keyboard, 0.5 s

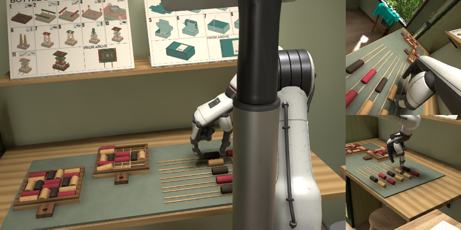R 96 554 1082, -3 99 12, -99 -1 -14, 41, tips 21 24 177, 21 109 178, 9 62 105, -14 57 94, -30 55 85. Base. Camera 629, -2 36 93, 100 6 0

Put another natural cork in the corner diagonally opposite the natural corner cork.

> d16 f4 x1
